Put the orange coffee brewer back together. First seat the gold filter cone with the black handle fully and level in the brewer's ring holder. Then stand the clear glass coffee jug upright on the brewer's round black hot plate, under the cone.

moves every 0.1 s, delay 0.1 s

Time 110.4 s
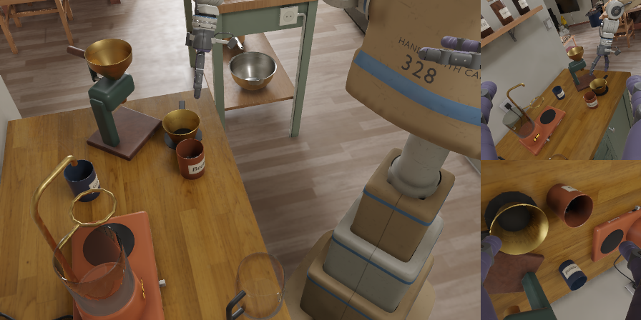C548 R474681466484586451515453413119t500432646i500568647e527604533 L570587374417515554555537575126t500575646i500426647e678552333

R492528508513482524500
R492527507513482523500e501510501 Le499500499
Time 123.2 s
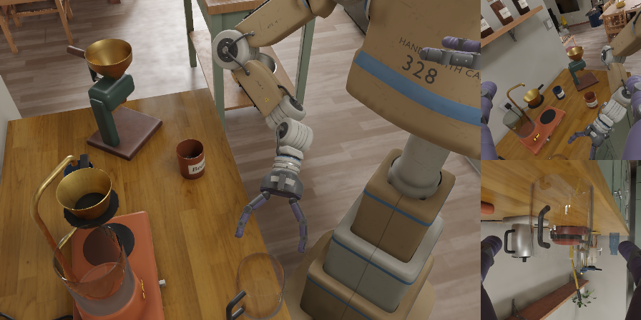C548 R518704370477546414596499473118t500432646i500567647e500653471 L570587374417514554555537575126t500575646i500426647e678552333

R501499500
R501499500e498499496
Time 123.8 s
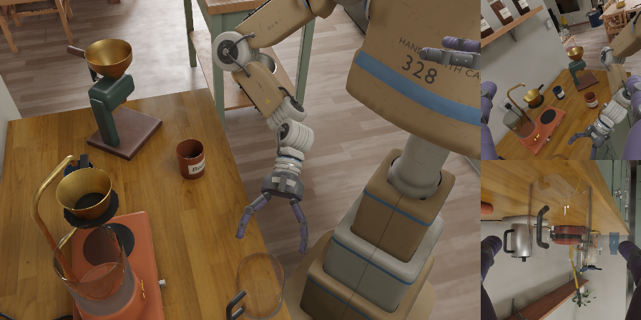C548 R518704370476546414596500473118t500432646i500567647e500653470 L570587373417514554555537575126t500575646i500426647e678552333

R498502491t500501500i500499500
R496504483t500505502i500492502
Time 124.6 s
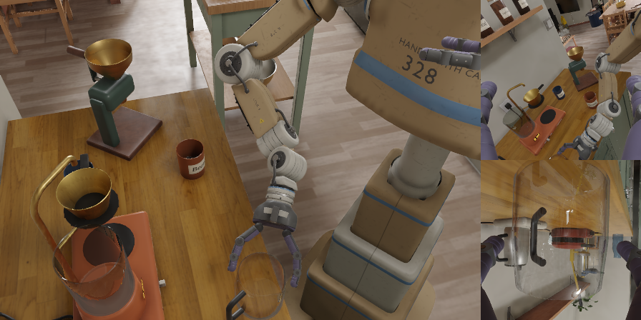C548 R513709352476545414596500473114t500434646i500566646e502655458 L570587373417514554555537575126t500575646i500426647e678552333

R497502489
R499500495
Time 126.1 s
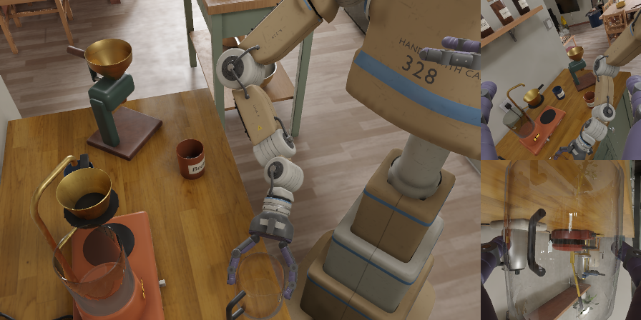C548 R511711348476546414596500473097t500444646i500558646e503656454 L570587373417514554555537575126t500575646i500426647e678552333

Rt500505502i500481501
Rt500519502i500463498
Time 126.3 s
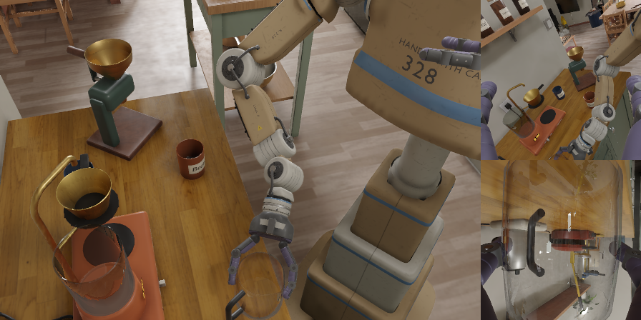C548 R511711348476546414596500473096t500444646i500557646e503656454 L570587373417514554555537575126t500575646i500426647e678552333

Rt500531499i500450492
hold
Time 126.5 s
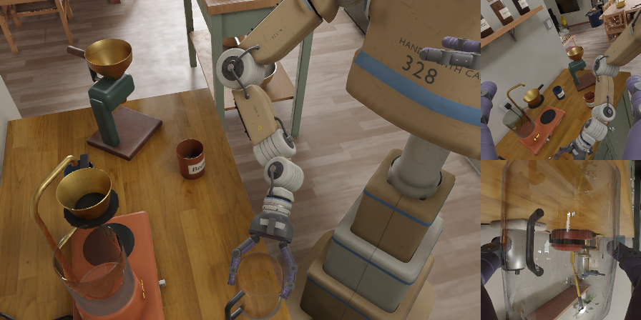C548 R511711348476546414596500473094t500443647i500554647e503656454 L570587373417514554555537575126t500575646i500426647e678552333

Rt500534496i500449489
hold
R501495501
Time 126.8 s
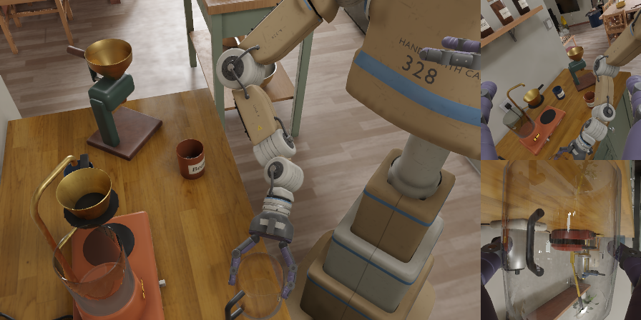C548 R511711348476546414596500473092t500445647i500554647e503656454 L570587373417514554555537575126t500575646i500426647e678552333

R501490501
R495484504500501501500
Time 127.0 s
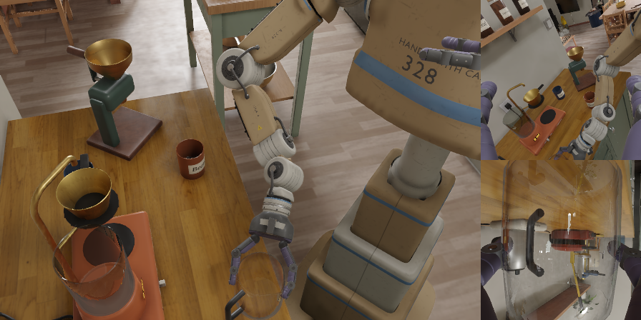C548 R512711348477546414596500473092t500446646i500554647e503655454 L570588373417514554555537575126t500575646i500426647e678552333

R486481511500503501500e488488508
R476482518500505500500
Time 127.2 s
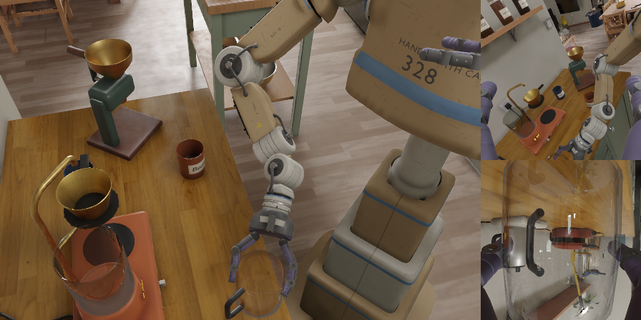C548 R511708348476546415596500473092t500446646i500555647e501654455 L570587373417514554555537575126t500575646i500426647e678552333

R466486524500507500500
R461490528500509500500
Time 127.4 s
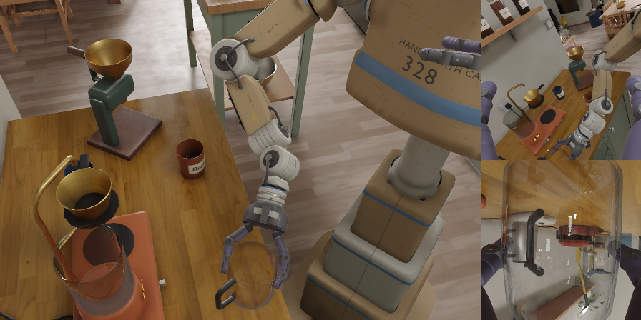C548 R507705351474546415596500470092t500446646i500555647e498651458 L570588373417514554555537575126t500575646i500426647e678552333

R459491530500510500500
R459491529500510500500
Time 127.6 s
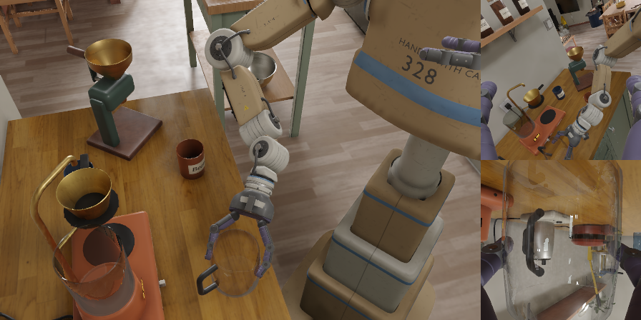C548 R497702358467546418593500463092t500446646i500555647e496648464 L570587374417514554555537575126t500575646i500426647e678552333

R458492528500510500500e491483519
R458493525500509500500
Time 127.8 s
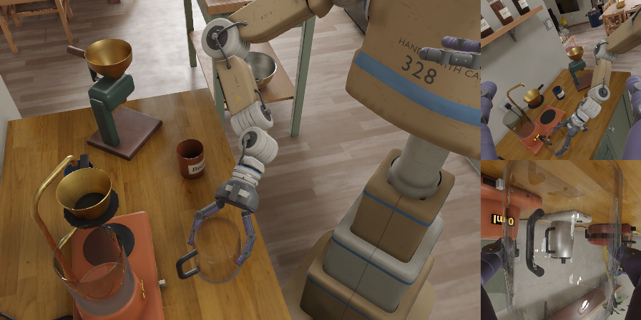C548 R487701364461547421590500456092t500446646i500555647e494645469 L570587374417514554555537575126t500575646i500426647e678552333

R457494523501510500500
R459497519501509501500
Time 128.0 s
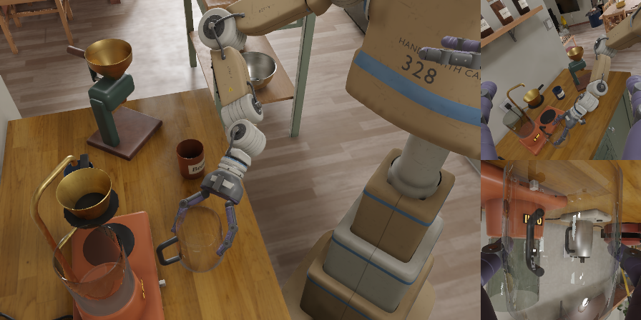C548 R477699370456547423587500450092t500446646i500555647e492641473 L570587374417514554555537575126t500575646i500426647e678552333

R462498513499506501500
R469499508
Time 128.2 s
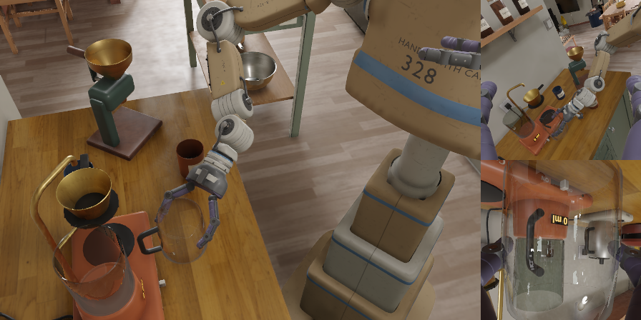C548 R468699374451547427583500444092t500446646i500555647e491639476 L570587374417514554555537575126t500575646i500426647e678552333

R480500505499501501500
R490499502
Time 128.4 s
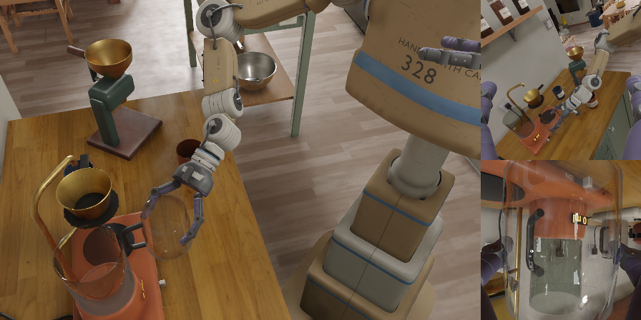C548 R462699376449546427582500442092t500446646i500555647e491638477 L570587374417515554555537575126t500575646i500426647e678552333

hold
hold
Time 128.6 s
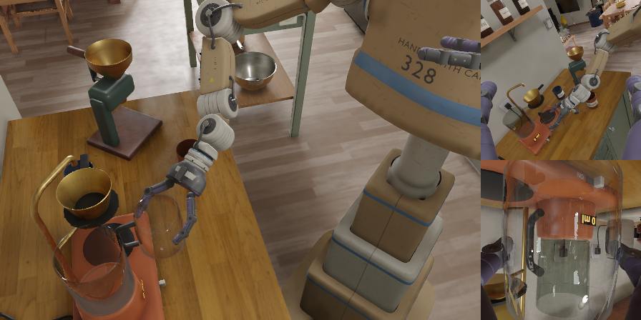C548 R458700377448546427582500442092t500446646i500555647e491638477 L570588374417515554555537575126t500575646i500426647e678552333

hold
hold
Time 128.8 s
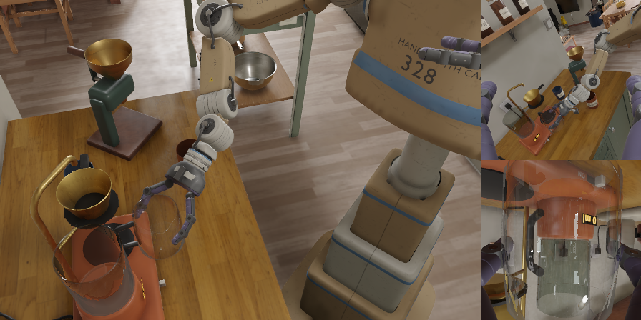C548 R457700376448545427582500442092t500446646i500555647e491638477 L570587374417515554555537575126t500575646i500426647e678552333

hold
R502498500
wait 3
R497498500
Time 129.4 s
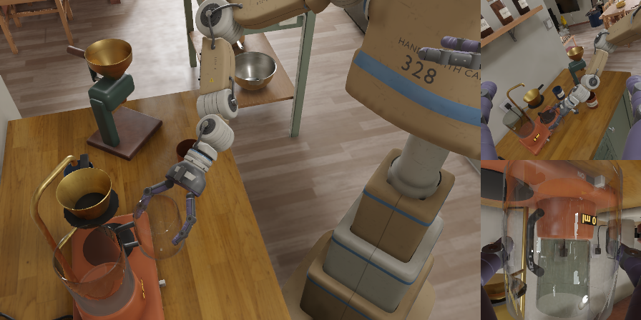C548 R458700376448545427581500442092t500446646i500555647e491638477 L570587374417515554555537575126t500575646i500426647e678552333

R490498500
R481499500
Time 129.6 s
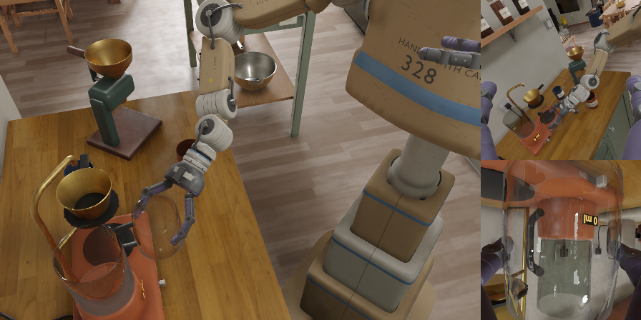C548 R457700376448545427581500442092t500446646i500555647e491638476 L570587374417515554555537575126t500575646i500426647e678552333

R473499500499500499500
R470499501
